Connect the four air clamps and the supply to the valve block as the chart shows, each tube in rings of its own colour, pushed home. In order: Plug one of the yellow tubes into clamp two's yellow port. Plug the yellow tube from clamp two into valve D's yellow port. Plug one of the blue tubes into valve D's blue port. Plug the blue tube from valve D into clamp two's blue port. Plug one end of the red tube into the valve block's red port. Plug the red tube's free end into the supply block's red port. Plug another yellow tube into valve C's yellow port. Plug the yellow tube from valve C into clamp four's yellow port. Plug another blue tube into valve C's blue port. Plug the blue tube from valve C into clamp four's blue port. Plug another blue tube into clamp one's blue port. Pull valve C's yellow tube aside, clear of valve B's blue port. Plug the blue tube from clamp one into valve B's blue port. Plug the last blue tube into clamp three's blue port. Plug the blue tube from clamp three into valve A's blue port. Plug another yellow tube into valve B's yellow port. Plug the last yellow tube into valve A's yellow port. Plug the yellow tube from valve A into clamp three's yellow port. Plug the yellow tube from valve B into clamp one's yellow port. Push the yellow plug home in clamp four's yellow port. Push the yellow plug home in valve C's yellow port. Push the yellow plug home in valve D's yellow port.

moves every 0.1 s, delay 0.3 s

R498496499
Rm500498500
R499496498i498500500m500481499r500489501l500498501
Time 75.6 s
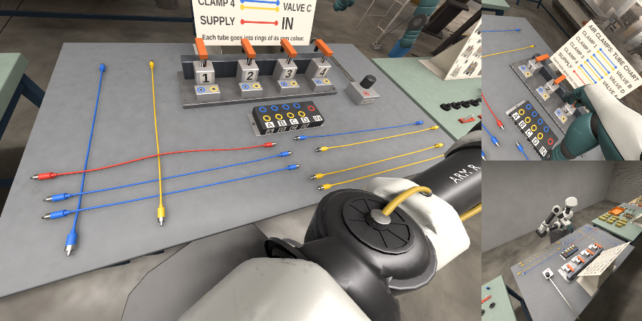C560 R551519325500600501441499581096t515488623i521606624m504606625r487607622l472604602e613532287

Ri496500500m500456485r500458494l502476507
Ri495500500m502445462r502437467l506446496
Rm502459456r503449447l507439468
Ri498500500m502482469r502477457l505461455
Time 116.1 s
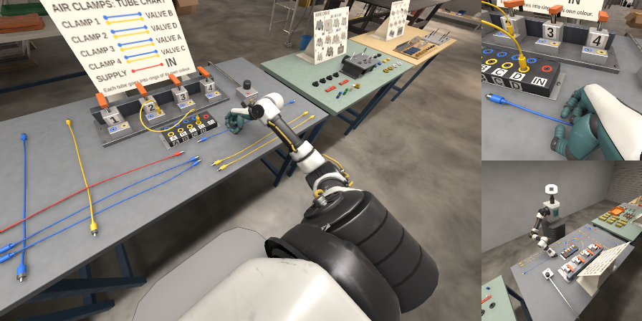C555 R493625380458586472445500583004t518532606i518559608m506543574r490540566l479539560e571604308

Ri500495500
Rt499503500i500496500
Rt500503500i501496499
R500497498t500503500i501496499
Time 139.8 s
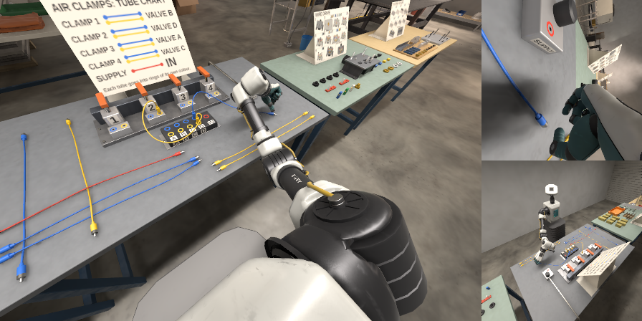C555 R544614409559580492514500599013t517527606i517567608m506544575r490540566l479540559e536604319

R499514498
R500508499i500495500
R500503499i500495500
Rt500501500i500495500
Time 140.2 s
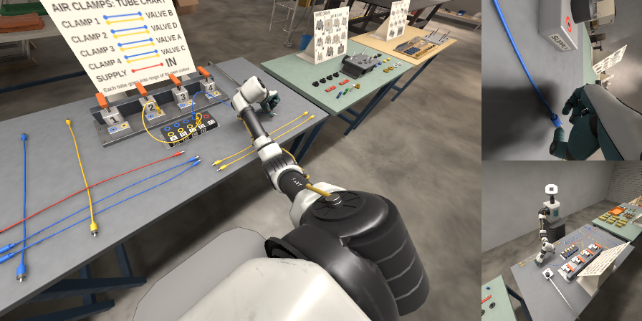C555 R544622408559580493512500599012t517528607i517566608m506544575r490540566l479540559e537607316

Rt500502500i500495500
Rt500503500i500495500
Rt500503500i500497500
Rt501504497i501495497m500500499
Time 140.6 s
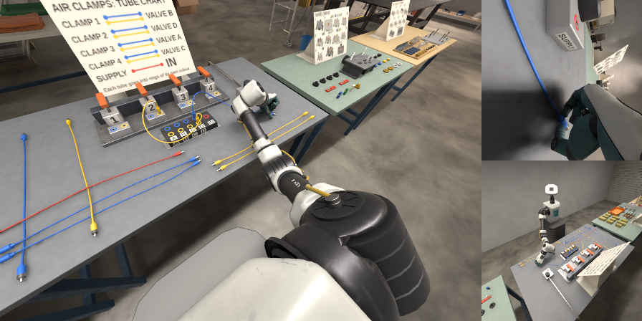C555 R544624409559580493512499599005t517532607i518561608m506544574r490540566l479540559e537608316

Rt502511493i503488493m500500497r500500497l500500498
Rt503517489i504482488
R499498498m500500497r500500497l501500497
R498491498t502518489i502481488m501500497r500500497
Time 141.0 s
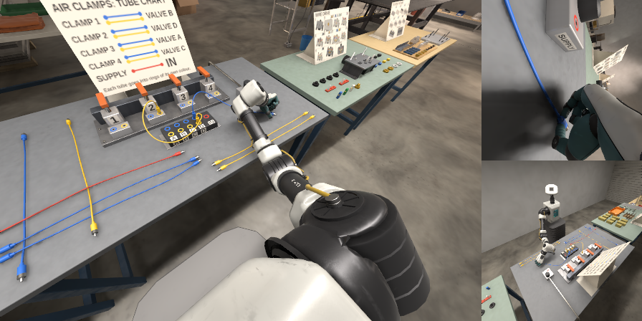C555 R544624409559580493512499599002t517534607i518559608m506544574r490540566l479540559e537608316

R499479500501503501500t502518489i503482488m501500497l501501498
R502467502504508503500t501514492i502485491m500500497r500500497l500500498
R505462503508513504500t501510495i502490494m500500497r500500497l500500498
R508463505511517506500t501508496i501491495m500500497l500500498
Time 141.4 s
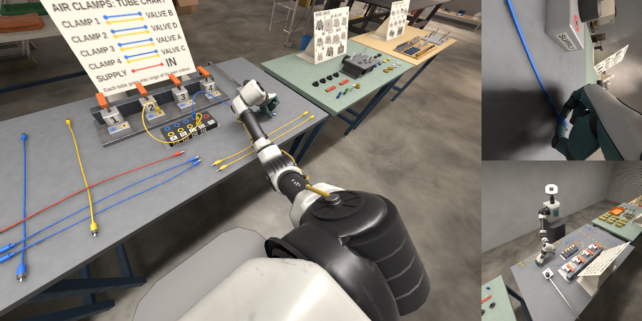C555 R543623409559580493512500599002t518534606i519558608m506544570r490540562l479540556e537608316

R507467507513521508500m500500497r500501497l500501498
R502470507515522509500i500491495m500500497l500501498
R493473505516522510500
R478475503517521512500m500501498r499501499l500501499
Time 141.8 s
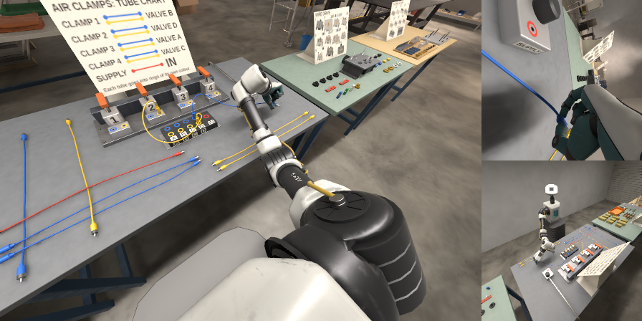C555 R545610410553584492529491595002t518535606i520558608m506544566r490540559l479540554e535602321

R465476502518520512500
R455477499518518512500
R452477496518517511500r500502499
R456478494516516509500
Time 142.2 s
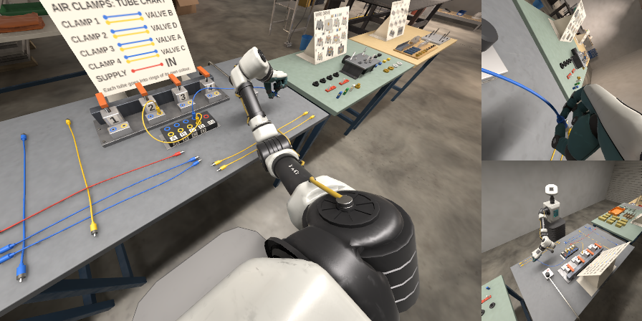C555 R542600413537593497559479578002t518534606i518558608m506544563r490541557l478541552e529595326

R464481493514514507500
R473484493511512505500
R481487494509509503500
R490492496505505502500
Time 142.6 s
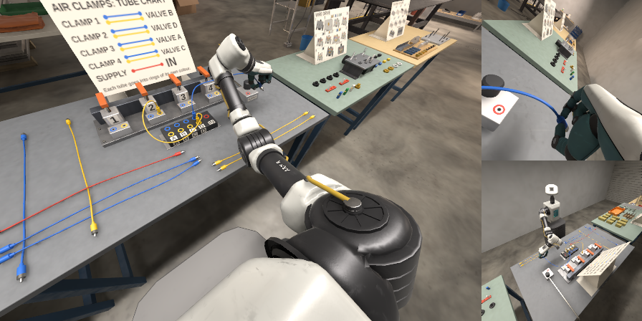C555 R523591413523596514580473554003t518534606i518558608m506545563r490543556l478542551e514590326

hold
R500498499
hold
B500500501
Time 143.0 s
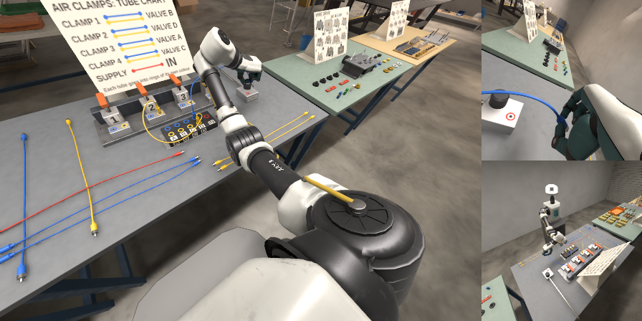C555 R514586412520595523588472539003t518534606i518558608m506545563r490543556l478542551e507587325

B500503510
B500509526
B499516544
B499520557
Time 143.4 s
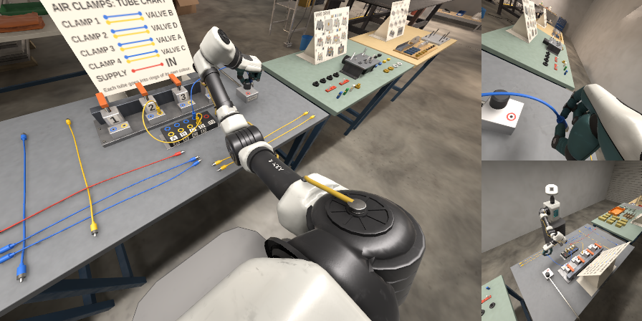C555 R514586412520595523588472539003t518534606i518558608m506545563r490543556l478542551e507587325

B499523564
B499523564
B499520558
B499515545
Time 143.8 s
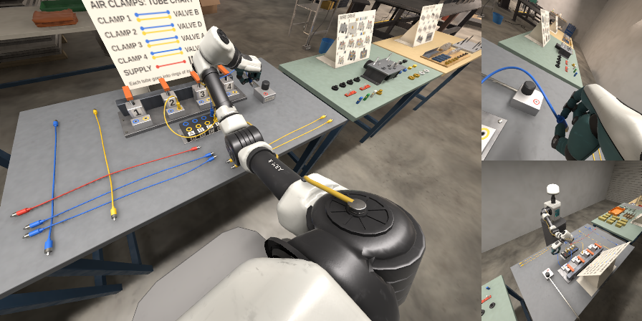C555 R513586411520595523588472539003t518534606i518558608m506545563r490543556l478542551e506587324

B499509528
hold
hold
hold
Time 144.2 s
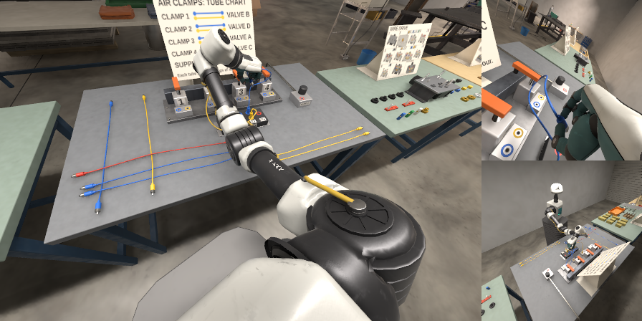C555 R515586412520595523588472539003t518534606i518558608m506545563r490543556l478542551e508587325

hold
hold
hold
hold
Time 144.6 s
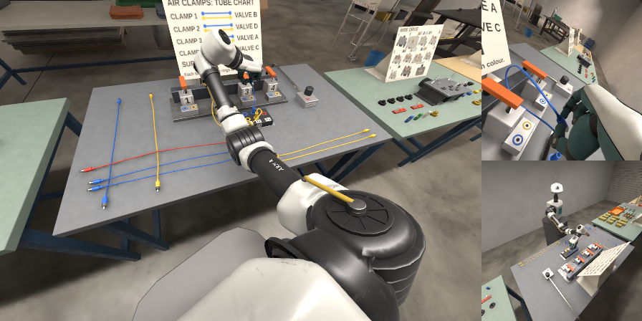C555 R515587412520595523588472539003t518534606i518558608m506545563r490543556l478542551e507587325

hold
R493495498504503502500
R484492497509507503500
R475492495513510505500
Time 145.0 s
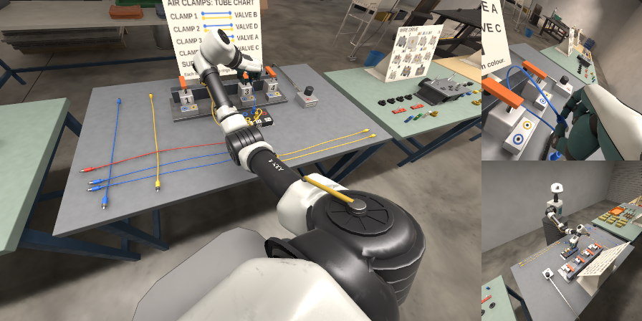C555 R514586412520595523588472539003t518534606i518558608m506545563r490543556l478542551e507587325

R471496494516512506500
R466501492519514507500
R464505490520515507500
R462510487520515508500
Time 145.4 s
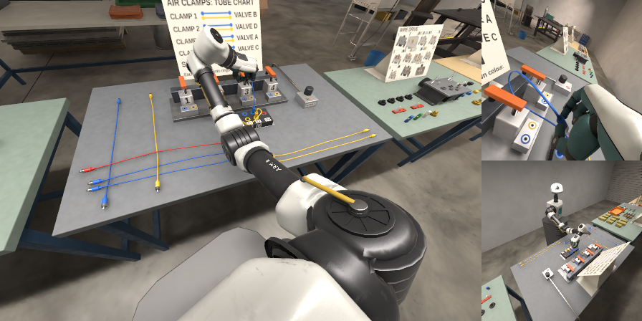C555 R508585411518593532592472529003t518534606i518558608m506545563r490543556l478542551e503586324

R461515485520514508500t500508496
R465519486520512507500
R471519491519510506500
R479518500518506506500
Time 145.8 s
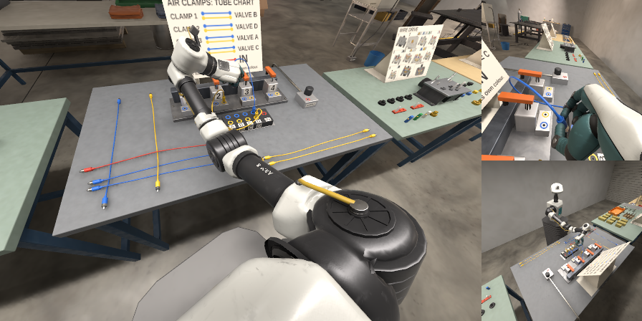C555 R494587409517583553598478502003t518534606i518558608m506545563r490543556l478542551e494586318

R485515508517503506500
R490516511515501506500
R492516510512500505500
R496516506507499503500t501511494i502489494
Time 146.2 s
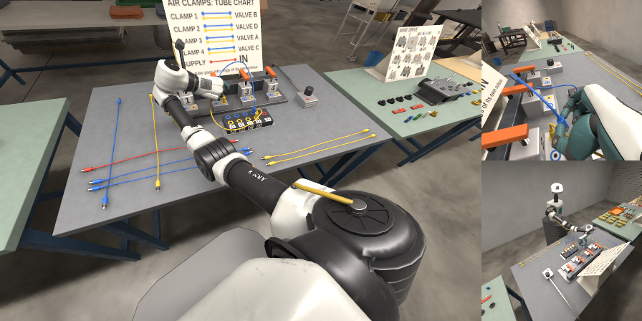C555 R481594407519568571598490484003t518534606i518558608m506545563r490543556l478542551e488588313

R498514502504499501500t501510495i502490495
R500509499
hold
hold
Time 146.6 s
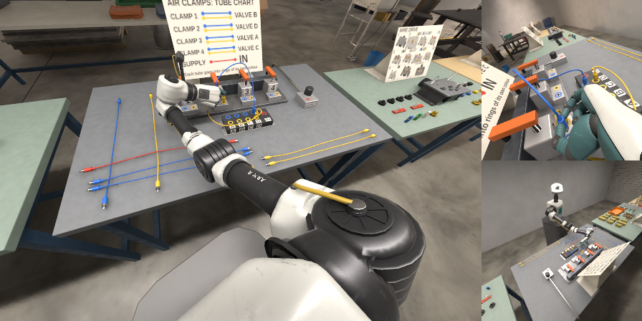C555 R478601412515556581598499482003t518534606i518558608m506545563r490543556l478542551e488589312

R499498498501498498500
R498499498501497497500
R498501497501496496500
R498501497502497497500
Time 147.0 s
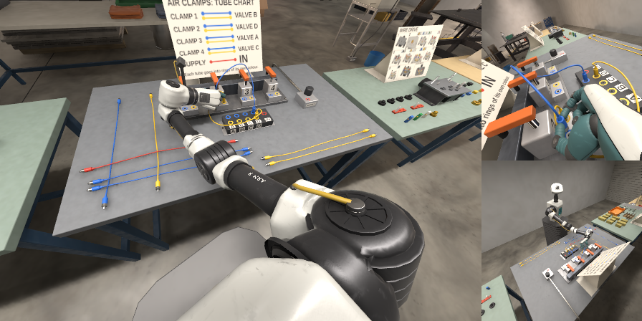C555 R478604412515555582598500482002t518534606i519558608m506545563r490543556l478542551e488590312

R499504498501498498500
R500505499
R501506499
R500507498
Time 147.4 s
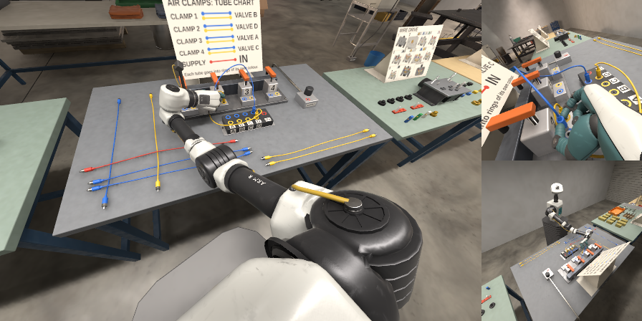C555 R477605411513553584599495487002t518534606i519558608m506545563r490543556l478542551e489593310

R500507498
R500509498t501511495i502489494
R500510498t500513494i502487493
R500511499t500515492i503485491
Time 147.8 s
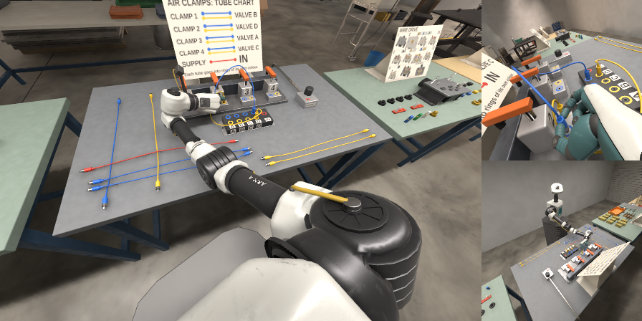C555 R477608412513552584599495488002t518534606i519558608m506545563r490543556l478542551e489593310

R500509499t500516491i502484490
Rt500518489i501482488
Rt501520488i504481487
hold
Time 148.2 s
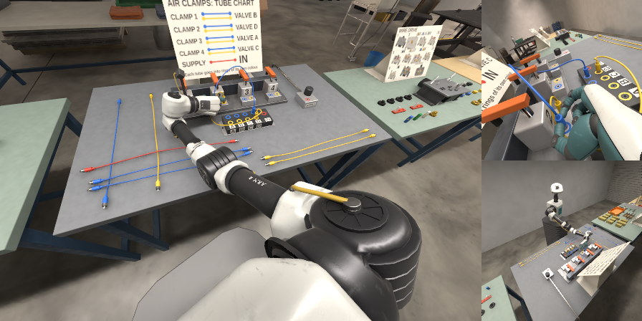C555 R476610412513552585599495488002t520534606i521557608m506545563r490543556l478542551e489593310

hold
R499505498
R499506498
hold
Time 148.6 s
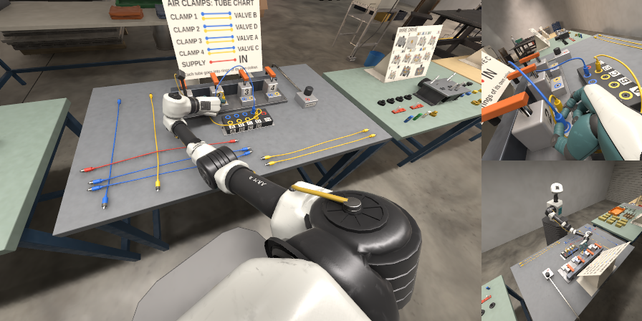C555 R477611412513552584599495487002t520534606i519558608m506545563r490543556l478542551e489593310

hold
R498505498
R498506498
R498508498
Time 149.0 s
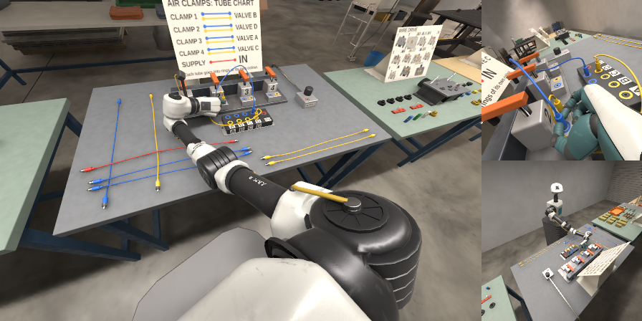C555 R477611412513552585599495487002t521535606i518558608m506545563r490543556l478542551e489593310

hold
R498508498
hold
hold
R499504498
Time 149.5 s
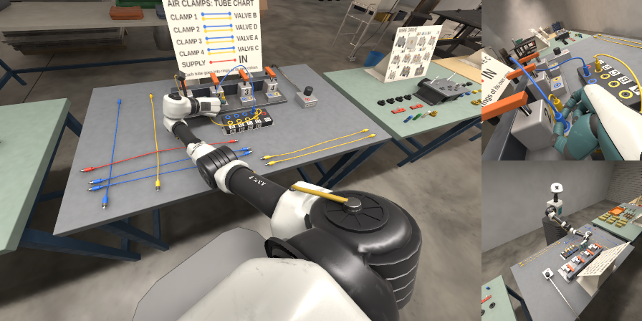C555 R477612412513551585599495487002t521535606i518558608m506545563r490543556l478542551e489593311

R499500498
R498498498
R498496498
hold
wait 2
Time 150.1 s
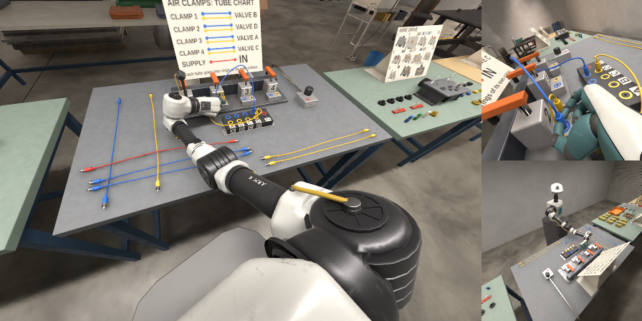C555 R477611412513552584599494488002t521535606i518558608m506545563r490543556l478542551e489594310

hold
hold
hold
Rt499513493i503487491m500499503r500498502l500500501
Rt497502499i500500497m500498507r500496504l501499503
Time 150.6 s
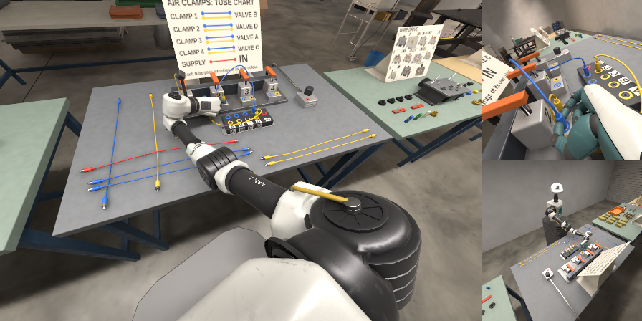C555 R477611412513553584599495488002t521535607i518558609m506545563r490543556l478542551e489594309

Rt497493501i499508499m500499507r500499506l501498505
Rt497492501i499509499m500500506r500499505l500499504
Rt498490501i499509500m500500503
Rt498493499i499503500m500500504r500500502l500500502
Rr500500502
R500498498t500501499i500499500r500500502l500500502
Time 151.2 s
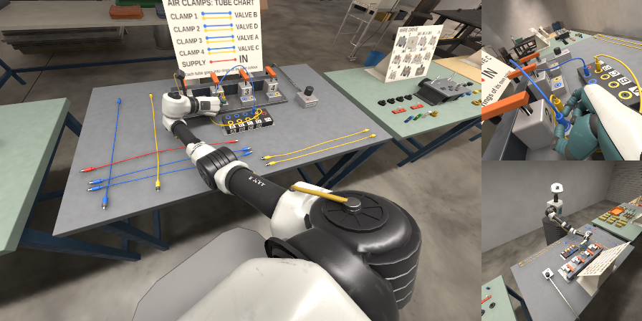C555 R477611412513552584599495488008t518531607i518564607m506543570r490541561l479540556e489594309

R500495494t501503500i500499500r500500502
R499493490r500500502l500500501
R498490486
R497487483l501499501
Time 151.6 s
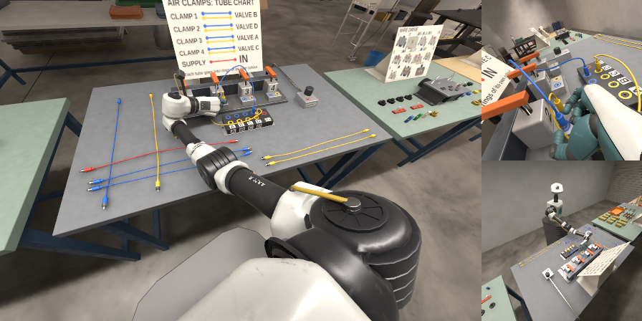C555 R477611412513553584599495488016t516524606i517567607m506543574r490540564l478540558e489594309

R496484477
R495481471
R495479468
R494479470
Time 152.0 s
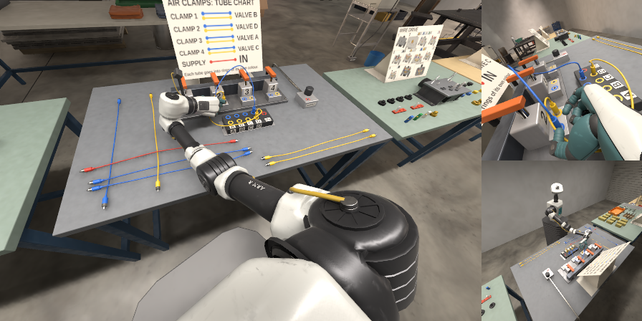C555 R476608407513553584599495488013t517527606i517567607m506543574r490540566l478540559e489598306

R493483480499499499500
R490488493497496499500
R483490505494490498500
R477490513492484497500
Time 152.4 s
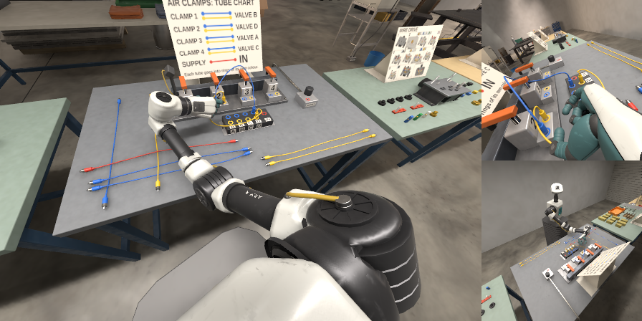C555 R474600395513553584599495488013t517527606i517567607m506543574r490540566l479539560e487603298

R476491518492480496500
R478492519493479496500
R482495517493481497500
R484497514494483497500
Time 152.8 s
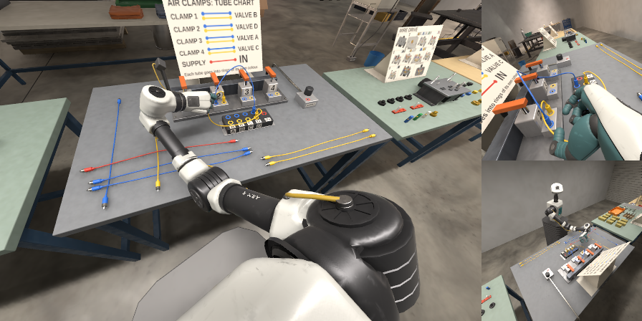C555 R467596396504559581600492502013t517527606i517567607m506543574r490540566l479539560e484600297

R486499511495486498500
R489500508496489498500
R494499504497493499500
R498498500499497500500
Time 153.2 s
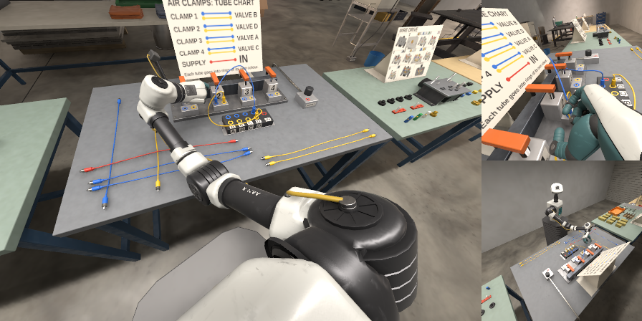C555 R458595403486567573595488530013t517527606i517567607m506543574r490540566l479539560e484597300

hold
hold
B499500501
B495499509
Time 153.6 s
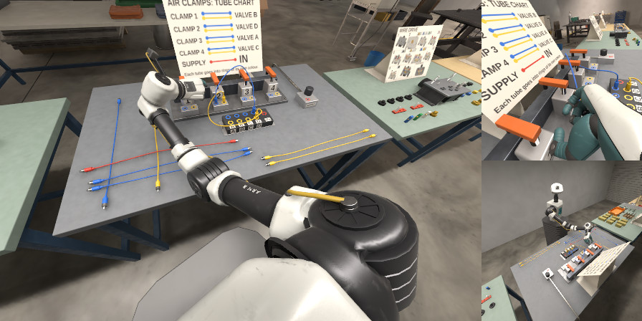C555 R455596405479571568591488540013t517527606i517567607m506543574r490540566l479539560e484596302

B488497522
B480494536
B473492549
B467489561
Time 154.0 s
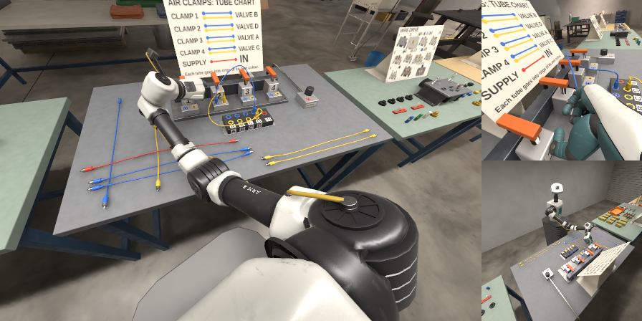C555 R455596405479571568591488540013t517527606i517567607m506543574r490540566l479539560e485597301

B463488569
B461487573
B459486576
B460487574
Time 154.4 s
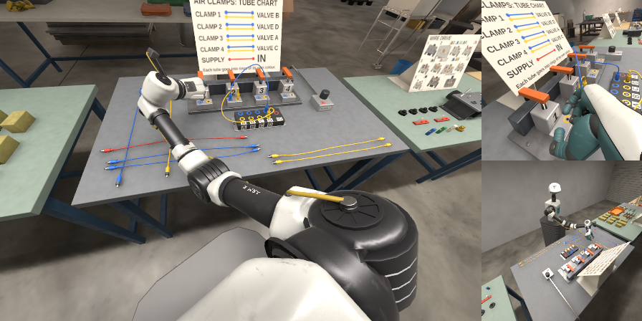C555 R456596405479570568591488540013t517527606i517567607m506543574r490540566l479539560e485597301

B463488569
B467489562
B472491552
B480494538
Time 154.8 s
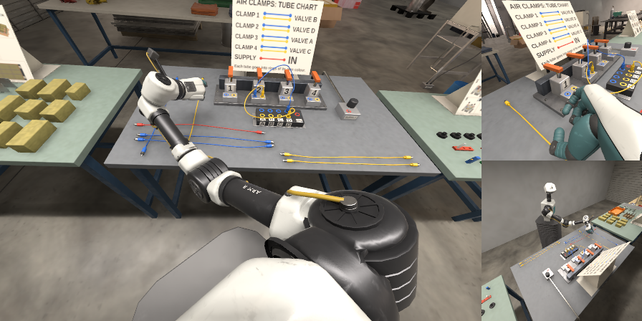C555 R455596405479570568591488540013t517527606i517567607m506543574r490540566l479539560e484597302

B488496523
B495498510
hold
hold
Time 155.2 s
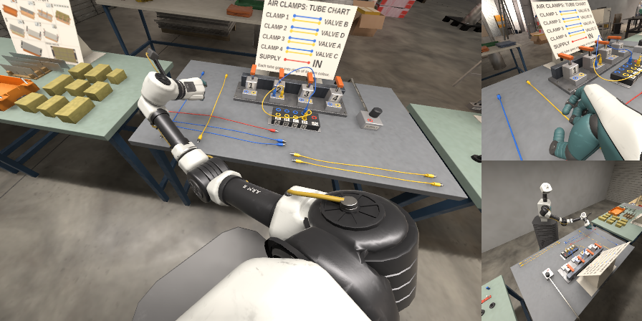C555 R455596406479570568591488540013t517527606i517567607m506543574r490540566l479539560e483596303

hold
hold
R497500499498495500500
R492504502496490499500
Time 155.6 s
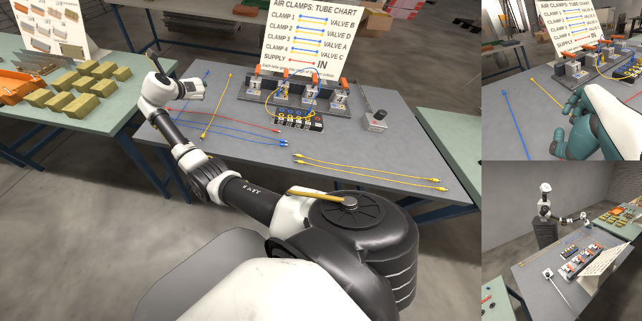C555 R455596405479571568591488540013t517527606i517567607m506543574r490540566l479539560e484596302

R489507504494485498500
R486509504493481497500
R483511503492478497500
R480514501492476497500
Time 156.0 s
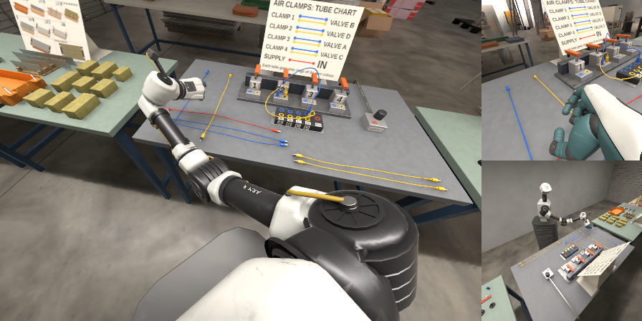C555 R453597406475572564588489547013t517527606i517567607m506543574r490540566l479539560e485597302

R479515500493475497500
R479515500494475498500
R481514499494477498500
R484513498495478498500
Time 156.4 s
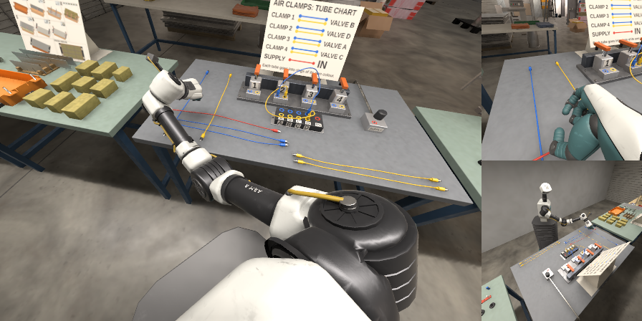C555 R446603407462580546569492572013t517527606i517567607m506543574r490540566l479539560e486597303

R487511498497481499500
R489509498497483499500
R491507497497486499500
R493505498498489500500
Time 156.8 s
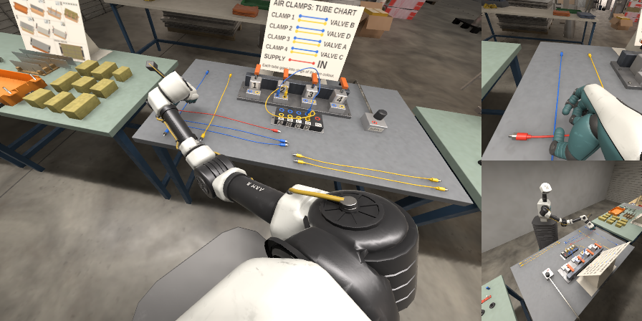C555 R437610406453585524541497591013t517527606i517567607m506543574r490540566l479539560e488597305

R496503498499494500500
hold
R500498498
hold
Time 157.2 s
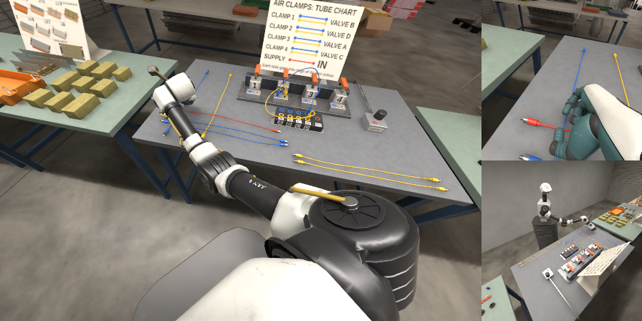C555 R433614405450586511521500598013t517527606i517567607m506543574r490540566l479539560e490596308

R499499499
R490501501500499500500
R480503503
R473507505501499500500
R472512505501499500500
